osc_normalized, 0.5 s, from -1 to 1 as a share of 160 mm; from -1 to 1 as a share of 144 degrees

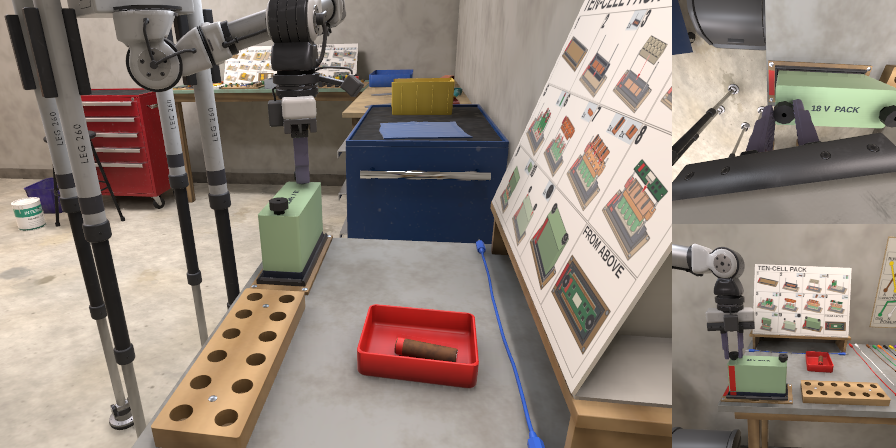R 675 47 125, 1 0 -100, 83 -55 0, 24. Camera 1273 -373 327, -72 59 -37, 64 77 -3

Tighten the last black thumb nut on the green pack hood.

[-0.006, 0.000, -0.002, 0.000, 0.000, -0.430, 0.61]
